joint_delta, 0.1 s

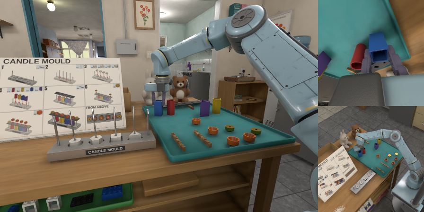R joints 11 47 48 75 -59 87 -143, 639 144 67, 0 0 -100, 43 90 0, 33. Torso joints 349. Base. Camera -26 321 232, 94 -23 -25, -24 -97 -1

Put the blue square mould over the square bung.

R499496500501502502504494 B500500500
